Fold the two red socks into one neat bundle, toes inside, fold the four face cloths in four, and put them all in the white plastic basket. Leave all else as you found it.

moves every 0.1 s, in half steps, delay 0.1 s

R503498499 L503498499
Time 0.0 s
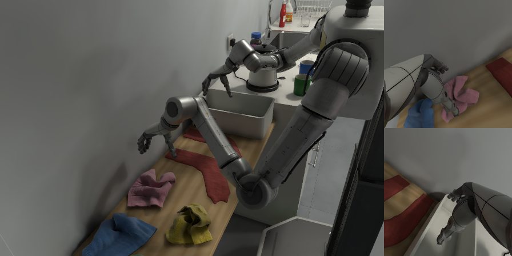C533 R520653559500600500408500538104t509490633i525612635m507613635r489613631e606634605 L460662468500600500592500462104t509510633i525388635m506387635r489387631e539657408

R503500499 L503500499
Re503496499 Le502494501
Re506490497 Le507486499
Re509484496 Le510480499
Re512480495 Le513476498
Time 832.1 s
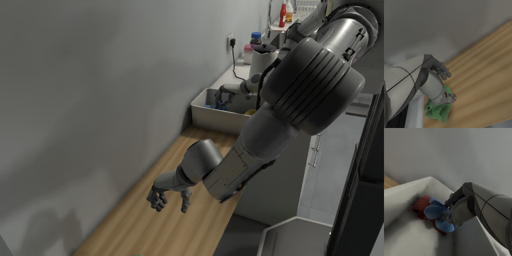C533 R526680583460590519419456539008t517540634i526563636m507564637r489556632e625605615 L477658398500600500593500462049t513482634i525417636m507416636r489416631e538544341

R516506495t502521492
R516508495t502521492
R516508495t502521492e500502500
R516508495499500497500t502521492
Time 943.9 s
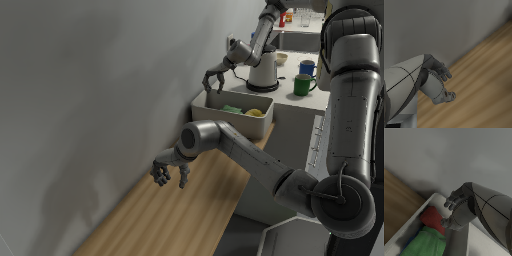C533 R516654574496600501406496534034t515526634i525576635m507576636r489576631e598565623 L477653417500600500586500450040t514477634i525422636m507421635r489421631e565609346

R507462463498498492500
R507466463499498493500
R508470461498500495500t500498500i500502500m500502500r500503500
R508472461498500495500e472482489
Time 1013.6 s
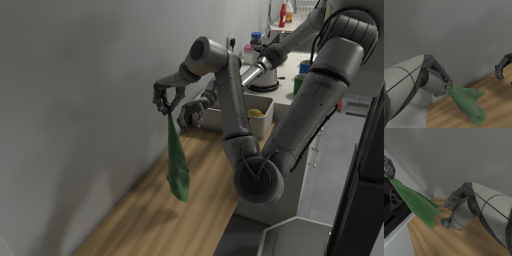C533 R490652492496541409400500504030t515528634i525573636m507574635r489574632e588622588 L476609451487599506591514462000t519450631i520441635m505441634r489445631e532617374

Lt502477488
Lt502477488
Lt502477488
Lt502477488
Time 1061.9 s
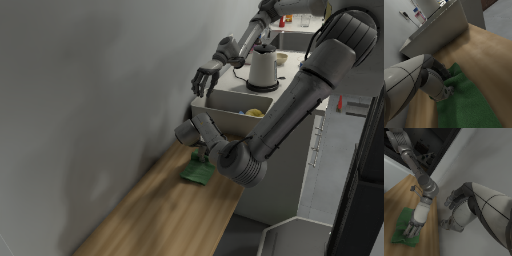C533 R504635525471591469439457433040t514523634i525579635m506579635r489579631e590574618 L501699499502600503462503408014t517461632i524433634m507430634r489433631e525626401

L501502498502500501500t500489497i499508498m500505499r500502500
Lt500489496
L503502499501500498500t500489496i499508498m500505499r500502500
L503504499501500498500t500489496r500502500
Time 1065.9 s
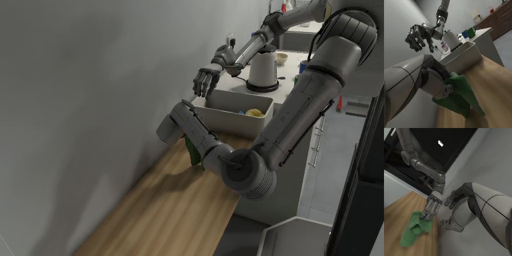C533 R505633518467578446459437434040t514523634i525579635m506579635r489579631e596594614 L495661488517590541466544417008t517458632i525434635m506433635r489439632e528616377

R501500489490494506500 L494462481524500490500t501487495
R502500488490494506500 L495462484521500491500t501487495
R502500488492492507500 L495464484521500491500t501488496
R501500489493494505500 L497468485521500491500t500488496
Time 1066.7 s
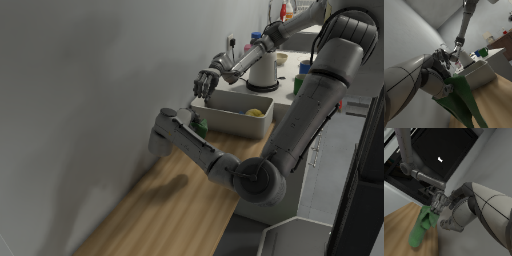C533 R504633513468567434470426440040t514523634i525579635m506579635r489579631e596603609 L493646482526571565473570434007t518457632i525434636m506433635r489439632e533620375

R502500492494496503500 L498478492513500493500t500488496
R503500495 L499482493512500495500t500488496i499513496e500502504
R502498496497498501500 Lt500488496
Lt500488496
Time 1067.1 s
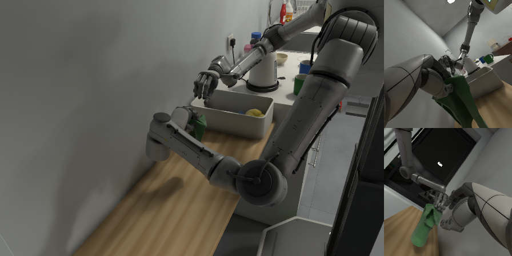C533 R504633512468565431473424441040t514523634i525579635m506579635r489579631e596605607 L492641480529564571475577441007t518457632i525433636m506433635r489439632e534621376

R503498499 L503498499t501488495m500507497r500502499
Lt501487495
Lt501487495
Lt501488495
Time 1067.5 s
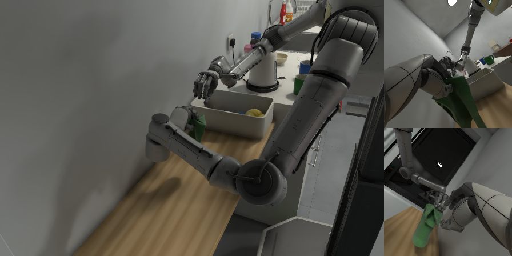C533 R504633511468564430473423442040t514523634i525579635m506579635r489579631e596606607 L492641480529564571476577441007t518457632i526434636m507434635r489439632e534621375

Lt501488495
Lt501488496
Lt501487496
Lt501487496
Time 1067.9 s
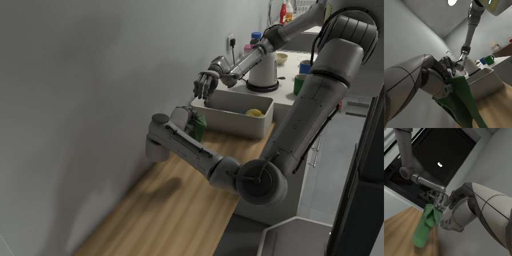C533 R504633511468564430473423442040t514523634i525579635m506579635r489579631e596606607 L492641480529564571476577441007t517457632i526434636m507434635r489439632e534621375

Lt501487495
Lt501487495m500507497
Lt501487495
Lt501487495
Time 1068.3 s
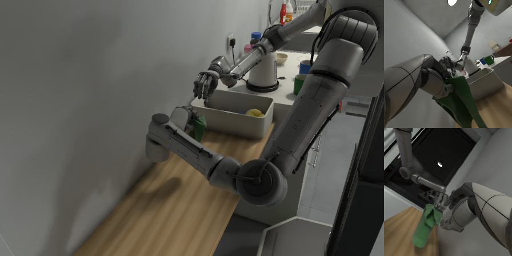C533 R504633511468564430473423442040t514523634i525579635m506579635r489579631e596606607 L492641480529564571476577441007t518457632i526434636m507434635r489439632e534621375

Lt501487495
Lt501487495
Lt501487495
Lt501487495
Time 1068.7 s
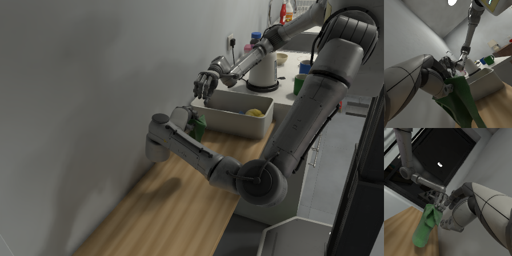C533 R504633511468564430473423442040t514523634i525579635m506579635r489579631e596606607 L492641480529564571476577441007t518457632i526434636m507434635r489439632e534621375

Lt501487495
Lt501487495
Ri500499500 Lt501487495
R501496498499500502500t499497500i500503500m500503500r500503500 L503494499503500499500t501487495
R500492496495500504500t499493500i500507500m500507500r500507500 L502486496505500498500t501487495
R500490491493500505500t498490500i500510500m500510500r500510500 L499480493508500498500t501487495
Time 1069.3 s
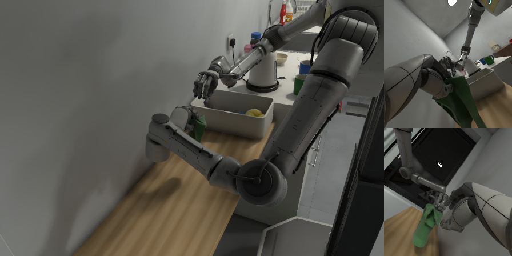C533 R504633511468564430474423442043t514522634i525580635m506580636r489581631e596607607 L492641480529563572476578442007t518457632i526434636m507434635r489439632e534621375

R500488488491498504500t498490500i500510500m500510500r500510500 L499476490509500496500t501487495
R499486486488498505500 L498472487512500495500t501487495
R497484485485498506500 L498470487512500495500t501487495
R497484485485500506500 L498468487514502496500t501488495
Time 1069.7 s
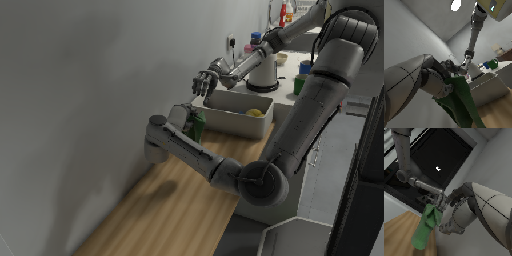C533 R503630508467557425477418448064t512511634i525591635m506591636r489591631e596611603 L491636478531557576479582447007t518456632i526434636m507434635r489439632e535621375

R497484485484500507500e500534470 L498468487515502494500t501488495
R497484485484498507500e499536468 L498468487515500494500t501488495
R496484486484498509500e497532469 L497470489515500494500t501488496
R498484487482500508500 L499470490516500493500t501488496
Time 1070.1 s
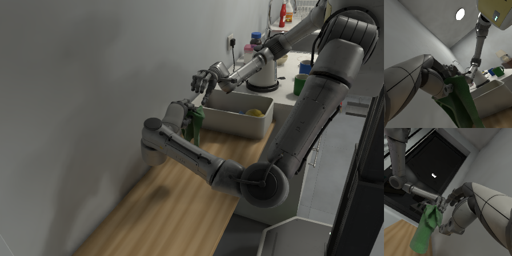C533 R501627505465547419482412457065t512510634i525591635m506592635r489592631e596618598 L490629475533548581482588456007t518457632i526434636m507434635r489439632e536622375

R498484487482500508500 L499472490516500493500t501488496
R498486487483498506500 L499474490515500494500t501487495
R497486489483498506500 L499476490515500494500t501487495
R499488490483500506500 L500478491514500496500t501488495e506518519
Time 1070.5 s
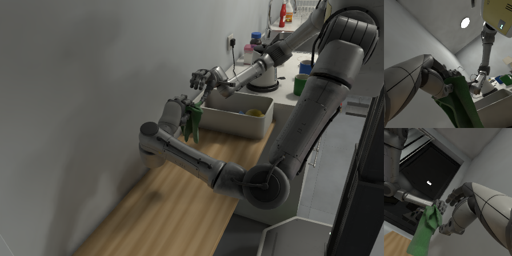C533 R500623502464534413487406469065t512510634i525591635m506592635r489592631e595623592 L489623473535538586486593465007t518457632i526434636m507434635r489439632e537624377

R499490493485500506500 L501482494512500495500t501488496e507522524
R501490494488500505500 L500484496511502497500t500488496e506520526
R501492494490500506500 L501486498509500496500t500488496e504518525
R502494496494500503500 L501490498506500497500t501488495e504512518
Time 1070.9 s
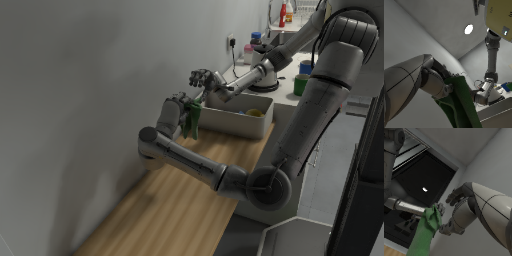C533 R499621500462524410491403478065t512510634i525591635m506592635r489592631e595627587 L488619471536530588488596473006t518457632i526434636m507434635r489439632e539628381

Lt501488495e499506511
Lt501488495
Lt501488496
R502498501 Lt501488496
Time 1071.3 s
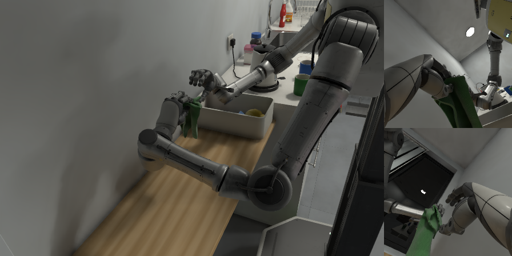C533 R499621500462522410492402480065t512510634i525591635m506592635r489592631e595627586 L488619471537527589490596475006t518457632i526434636m507434635r489439632e540629381

Lt501488496
Lt501488495
Lt501488495
Lt501488495
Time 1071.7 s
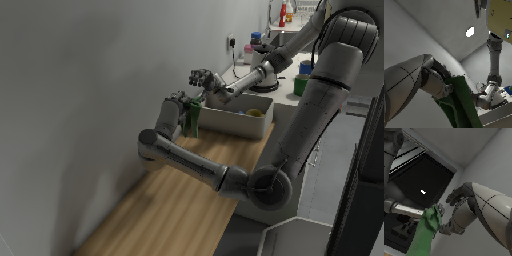C533 R499621500462522410492402480065t512510634i525591635m506592635r489592631e595627586 L488619471537527589490596475006t518457632i526434636m507434635r489439632e540629381

Lt501488496
Lt501487496
Lt501487496
Lt501488496
Rt500501500i500499500m500499500r500499500 Lt501488495i497513495
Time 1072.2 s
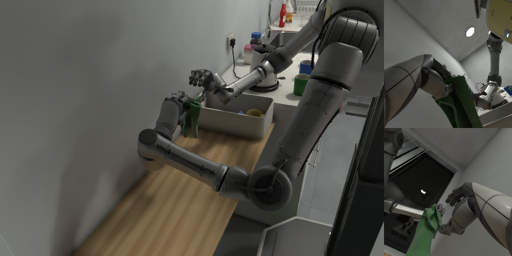C533 R499621500462522410492402480065t512510634i525591635m506592635r489592631e595627586 L488619471537527589490596475006t518457632i526434636m507434635r489439631e540629381

Rt501504500i500496500m500496500r500496500 L502504496499500502500t501487495r500502500
R504498502504500497500t501508500i500492500m500492500r500492500 L499514493496500503500t501487495
R503498504509502496500t502510500i500490500m500490500r500490500 L495522488492500502500t501487495
R503498504512504495500t500502500i500499500m500499500r500494500 L494526485491500504500t501487495
R502498505512504495500t501511498i499494499m500497499r500495500 L494530485491500504500t501487495
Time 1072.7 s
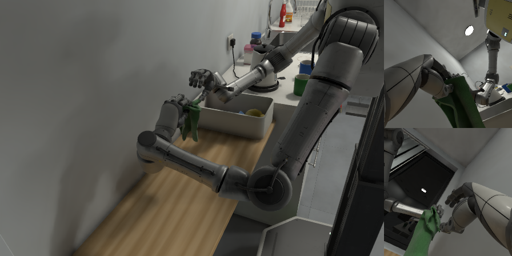C533 R499621500462526411490403476048t513519634i525583635m506583636r489583631e595625589 L487622469536531588488595471006t518457632i525434636m507434635r489440632e539628381

R503498506512504495500t500500499i500498500m500497500r500499500 L494532485488500505500t501487496
R504500509513504493500t501503500i500495500m500495500r500498500 L493534484486500504500t501487496
R504502509515504494500t500504500i500497500m500499500 L493536484487500507500t501487495
R504502509516504493500t500498501i500500501m500499500r500500501 L493540484487500507500t501486495m499507498
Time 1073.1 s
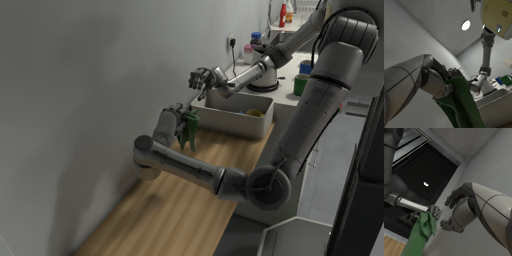C533 R499621501461536415485407468042t514522634i525580635m506580635r489580631e596622593 L485630466535539585485592463007t517457633i525435636m507434635r489440632e538627380

R505500512516504493500t500500501i500499500m500499500r500499500 L492542486485500506500t501486495
R504502514517504494500t500499500 L491542488484500505500t501486495i499513496e482486499
R504504514518504492500t500501500i500499500 L492544489484500507500t501486495e482486499
R505504516519506490500 L493548492484500507500t501485494m500507497
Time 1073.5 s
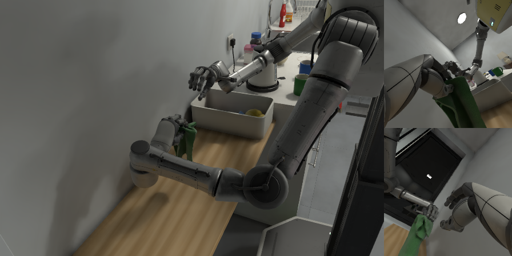C533 R499623504461548422478412457040t514523634i525578635m506579635r489579631e596616599 L482640462533549580481587454007t517458633i525435636m506435636r489440632e536625379

R507504520520508488500 L493550492485500506500t501484494r500502499
R509508525520508488500 L492552493488500505500t501484494i498513495
R510510528520508488500 L491554495488500505500t501484494
R509512530523510487500 L492554498487500507500t501484494
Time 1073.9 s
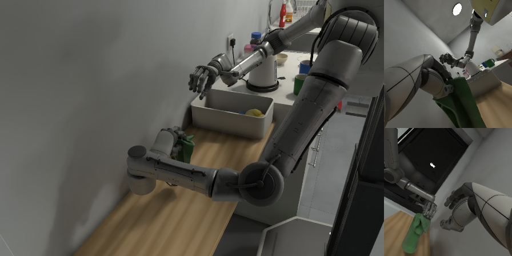C533 R500625508461562432468421447039t514523634i525578636m506579635r489579631e596607607 L480652460531557576478582447006t517459633i525436636m507436635r489441631e534625382

R510512531523510487500 L494550499487500507500t501484494i498512496
R511512529523510487500 L494546499488500505500t501484494r500501500
R511510526521510486500 L496540500488500505500t501483494
R508508523517508489500 L500534509488500505500t501483494
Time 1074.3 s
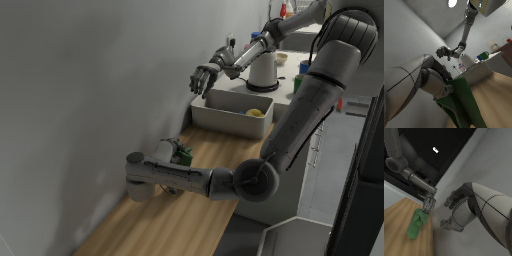C533 R502629515463575446457434438039t514523634i525578636m506579635r489579631e595594614 L478663460529564571475576440006t517459633i525437636m507436635r489441632e532625385

R507508520514506492500 L504528518491500504500t501483494i498512496
R507510520512506491500 L509524530494500503500t502482494m499507498r500501500
R508508518509506491500 L514522537494500503500t502482494e497506519
R506506517511506492500 L517518544t502482493r500502500e498508517
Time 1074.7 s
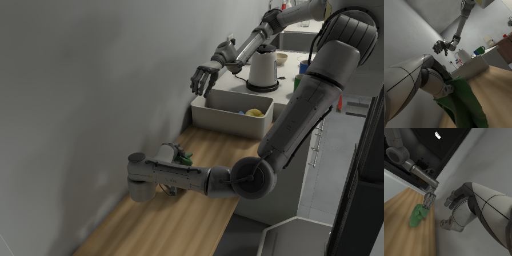C533 R503631520466583455449444434039t514523634i525578636m506579635r489579631e594586617 L478669464528569567474572436007t517460634i524437636m506437635r489442632e532626388

R506506515511506492500 L516516545496500503500t502481493i499513495m500507497
R505504512508506493500 L517512544496500503500t502481492
R504502509507504495500 L516508541496500503500t502481492
R505502507506504497500 L516508536496498503500t502481493
